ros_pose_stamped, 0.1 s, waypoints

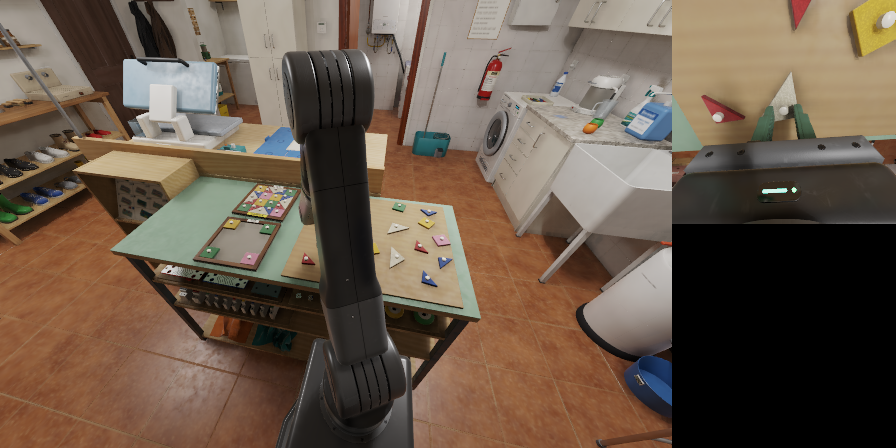R 418 121 40, 0 0 -100, 0 -100 0, 28. Base. Head 11 42. Camera -87 17 666, 73 15 -67, 20 -98 0
pose: {position: {x: 0.4180, y: 0.1207, z: 0.0401}, orientation: {x: -1.000, y: 0.002, z: -0.002, w: 0.002}}
gripper: {position: 0.0280}
base: {forward: 0.0000, left: 0.0000, turn_left: 0.000}
head: {pan: 0.197, tilt: 0.732}

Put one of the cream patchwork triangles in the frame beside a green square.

pose: {position: {x: 0.4177, y: 0.1206, z: 0.0325}, orientation: {x: -1.000, y: 0.002, z: -0.002, w: 0.002}}
base: {forward: 0.0003, left: -0.0008, turn_left: 0.000}
head: {pan: 0.190, tilt: 0.732}
